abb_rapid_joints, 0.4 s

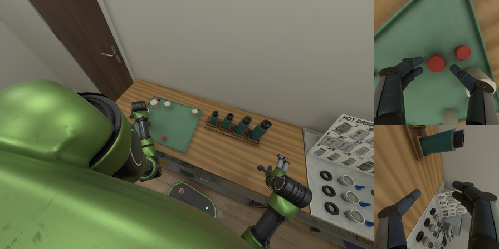R joints 6 -20 143 0 -100 0, 462 -257 192, 89 -8 -46, 46 -4 89, 62, tips 0 -40 146, 12 39 147, -12 39 147. L joints 46 3 104 -10 -71 -164, 386 565 40, -1 -3 -100, 47 88 -3, 52, tips 0 35 145, 12 -34 147, -12 -34 146. Torso joints 628. Base. Head 31 58. Camera 92 36 820, 46 27 -84, 51 -86 0
T_ROB_R: MoveAbsJ [5.7,-20.0,142.5,0.2,-99.7,-0.1], vmax, fine, tool0;
T_ROB_R: g_MoveTo 62.0;
T_ROB_R: Set_thumb [0.0,-40.3,145.5];
T_ROB_R: Set_index [11.5,38.9,146.7];
T_ROB_R: Set_middle [-11.5,38.6,146.6];
T_ROB_L: MoveAbsJ [46.4,3.4,104.3,-9.9,-70.8,-164.3], vmax, fine, tool0;
T_ROB_L: g_MoveTo 52.3;
T_ROB_L: Set_thumb [0.0,35.4,145.1];
T_ROB_L: Set_index [11.5,-33.9,146.7];
T_ROB_L: Set_middle [-11.5,-34.2,146.3];
Set_torso [628.3];
Set_base [0.0,0.0,0.0];
Set_head [30.5,57.6];

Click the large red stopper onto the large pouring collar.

T_ROB_R: g_MoveTo 62.5;
T_ROB_R: Set_thumb [0.0,-39.9,146.0];
T_ROB_R: Set_index [11.5,39.9,146.7];
T_ROB_R: Set_middle [-11.5,39.0,146.6];
T_ROB_L: MoveAbsJ [46.5,3.1,102.9,-9.9,-69.1,-164.0], vmax, fine, tool0;
T_ROB_L: g_MoveTo 39.3;
T_ROB_L: Set_thumb [0.0,28.7,145.1];
T_ROB_L: Set_index [11.5,-26.3,146.8];
T_ROB_L: Set_middle [-11.5,-26.6,146.4];
Set_head [30.4,57.6];
